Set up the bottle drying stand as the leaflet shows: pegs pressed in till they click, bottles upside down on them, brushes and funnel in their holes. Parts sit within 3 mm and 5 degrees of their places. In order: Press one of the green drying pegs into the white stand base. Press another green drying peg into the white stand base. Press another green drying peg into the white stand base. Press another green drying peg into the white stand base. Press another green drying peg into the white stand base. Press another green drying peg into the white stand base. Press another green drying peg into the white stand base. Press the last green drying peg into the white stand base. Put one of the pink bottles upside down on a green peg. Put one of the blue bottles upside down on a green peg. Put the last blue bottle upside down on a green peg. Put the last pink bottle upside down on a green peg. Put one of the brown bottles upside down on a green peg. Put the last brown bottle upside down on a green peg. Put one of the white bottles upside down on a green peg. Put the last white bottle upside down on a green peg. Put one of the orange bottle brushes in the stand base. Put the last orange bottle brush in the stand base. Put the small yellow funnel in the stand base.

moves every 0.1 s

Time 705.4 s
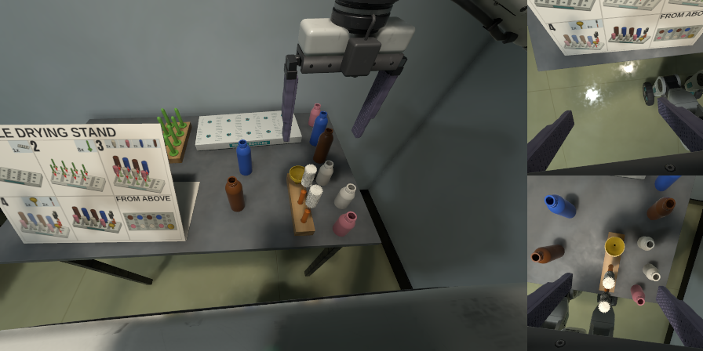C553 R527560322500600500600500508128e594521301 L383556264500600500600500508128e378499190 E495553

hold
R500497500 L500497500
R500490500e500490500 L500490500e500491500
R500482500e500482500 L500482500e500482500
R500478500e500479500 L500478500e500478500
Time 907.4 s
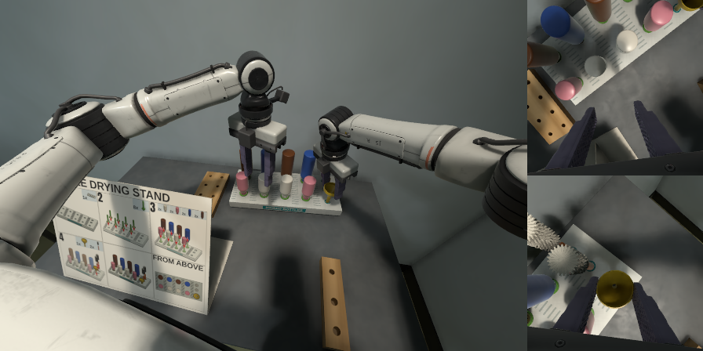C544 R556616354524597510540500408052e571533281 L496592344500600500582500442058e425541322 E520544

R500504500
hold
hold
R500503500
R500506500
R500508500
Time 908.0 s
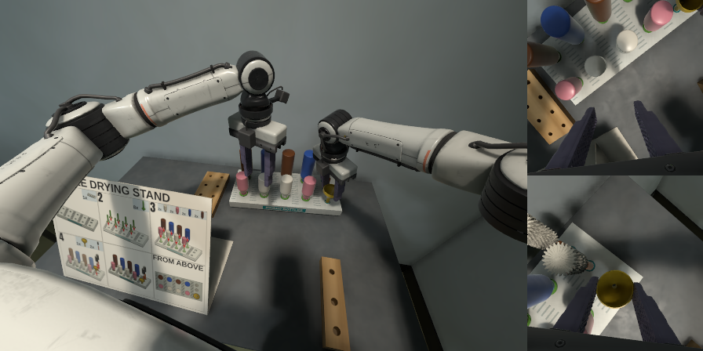C544 R556618354524597511540500408052e570534281 L496592344500600500582500442058e425541322 E520544

R500509500
R500508500
R500506500500500500515
hold
hold
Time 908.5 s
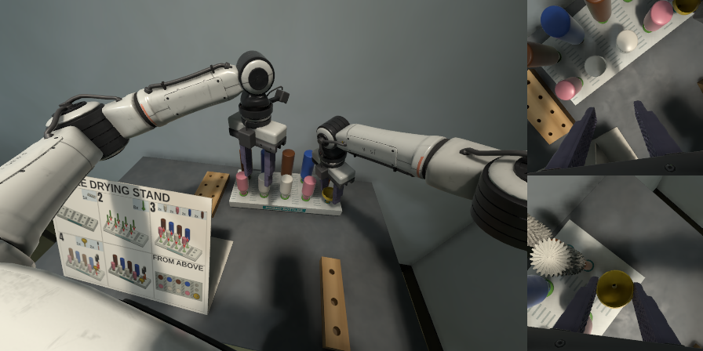C544 R556622354524597510540500408052e570536281 L496591344500600500582500442058e425541322 E520544

hold
hold
hold
R500499500
R498494500
R497487499
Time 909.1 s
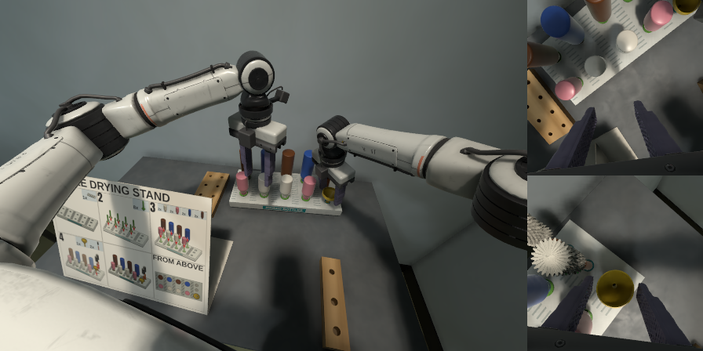C544 R556621354524597510540500408067e570536281 L496592344500600500582500442058e425541322 E520544

R496477496
R496471493500500500510
R497469486
R496471479
R493472474
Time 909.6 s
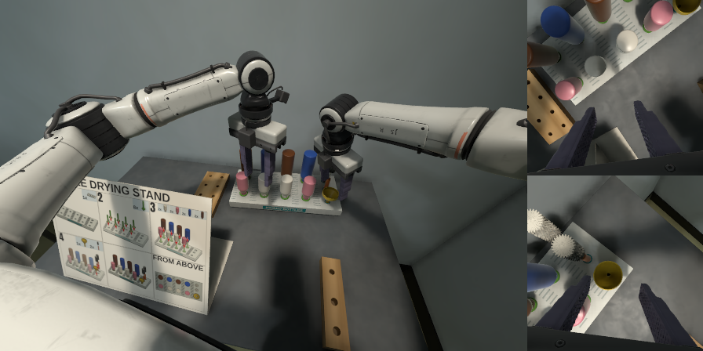C544 R554606348524597511540501409077e577524279 L496592344500600500582500442058e425541322 E520544

R488473469
R484473467e511474490
R484475468e508476490
R488481475e504483493
R492488483e503490495
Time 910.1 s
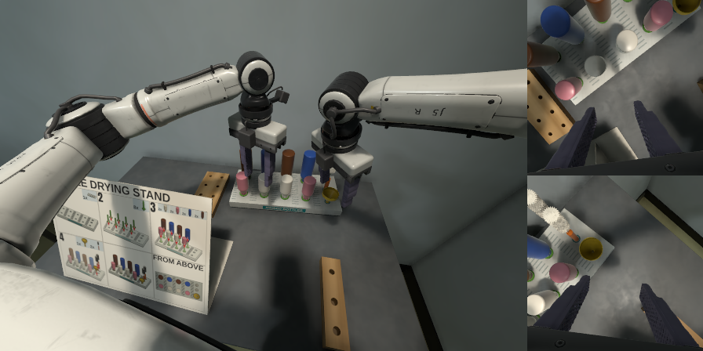C544 R546592332524596512540501409077e583511273 L496592344500600500582500442058e425541323 E520544

R496494492e501495498
hold
hold
hold
hold
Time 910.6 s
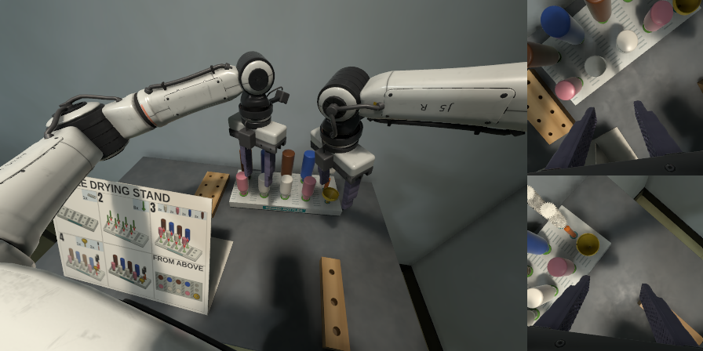C544 R545591330524597511540500408077e583510273 L496592344500600500582500442058e425541322 E520544

hold
hold
hold
hold
hold
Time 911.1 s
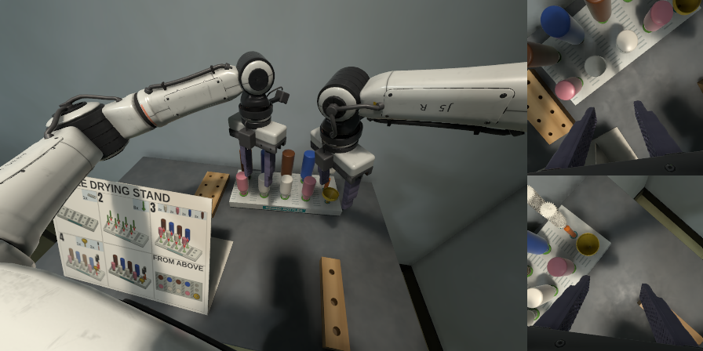C544 R545591330524597511540500408077e583510273 L496592344500600500582500442058e425541322 E520544

hold
hold
hold
hold
hold
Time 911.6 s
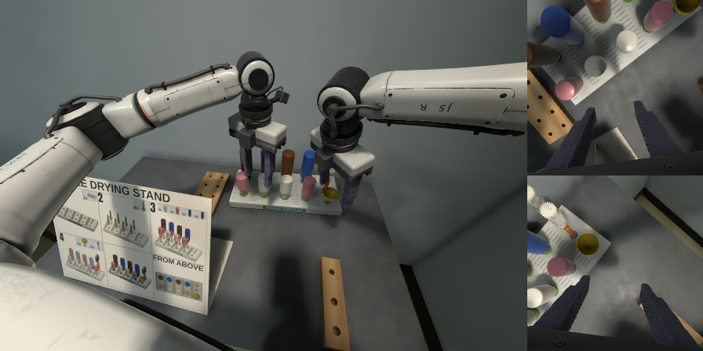C544 R545591330524597511540500408077e583510273 L496592344500600500582500442058e425541322 E520544

done
